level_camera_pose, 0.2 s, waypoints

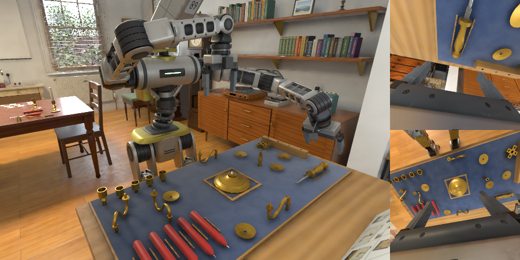R 86 144 784, 1 100 0, 82 0 57, 110. L 494 362 791, 40 87 29, -59 0 81, 110. Base. Camera 1316, 0 35 94, 100 1 0
R522536446501600500582500557110 L623591448540587529441500581110 B500500500

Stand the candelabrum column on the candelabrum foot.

R521536431501600500580499560110
